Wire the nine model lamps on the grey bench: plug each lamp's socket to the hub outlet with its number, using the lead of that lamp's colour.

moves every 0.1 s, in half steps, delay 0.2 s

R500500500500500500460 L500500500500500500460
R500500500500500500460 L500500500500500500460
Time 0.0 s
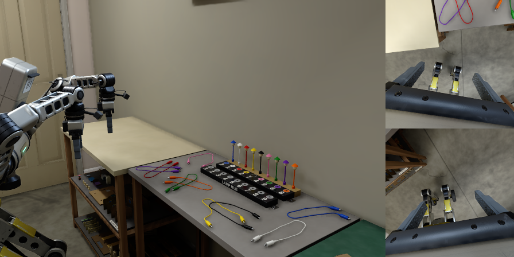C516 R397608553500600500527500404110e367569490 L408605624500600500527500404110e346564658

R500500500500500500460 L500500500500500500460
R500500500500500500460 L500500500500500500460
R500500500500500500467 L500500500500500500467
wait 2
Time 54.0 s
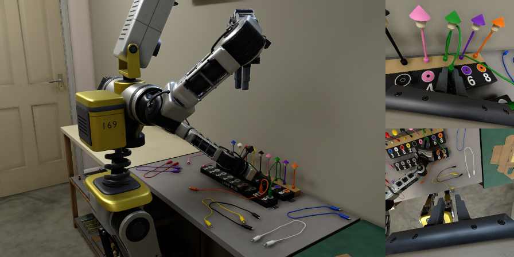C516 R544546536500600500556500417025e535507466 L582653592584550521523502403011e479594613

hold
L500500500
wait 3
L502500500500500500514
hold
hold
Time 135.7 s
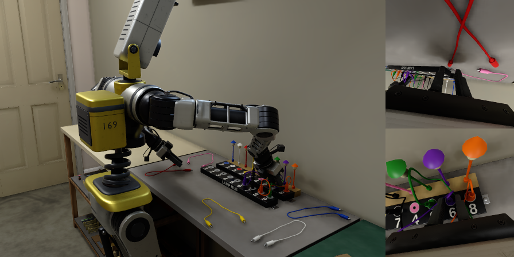C516 R589652582547582534558501418025e557566505 L487652638574567502498500600024e395567653

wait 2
L521508501
L539518501
L539522499
L527522500
L515524501
L506522501
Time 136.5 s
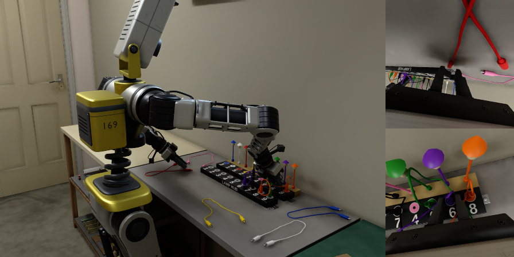C516 R589652582547582534558501418025e557566505 L493655638574567501498500600024e401570655

L502514500
hold
hold
L500502500500500500476
hold
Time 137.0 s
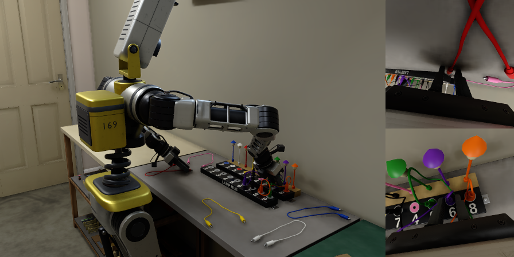C516 R589652582547582534558501418025e557566505 L495659639574567502498500600024e404574655

hold
hold
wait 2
R495486497498498500500 L505488497500496502500
R488468493497496503500 L509470494501494504500
R483450488496492507500 L514454489501490506500
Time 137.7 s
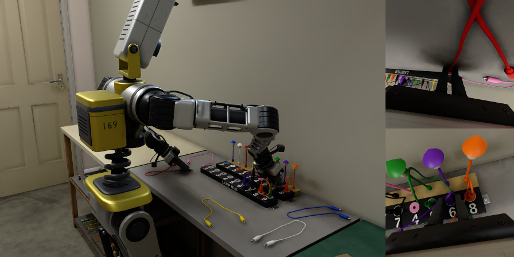C516 R589652582547582534558501418025e557566505 L495659639575567502498500600010e404574655

R479440482494490508500 L515448486500484508500
R474436475492488510500e504444466 L516448480499476513500e512486507
R467438465491486512500e501442459 L515454476497470515500e545480510
R462444451487482515500 L512466473496468517500e562480512
R459452438483478516500 L513472476496468517500
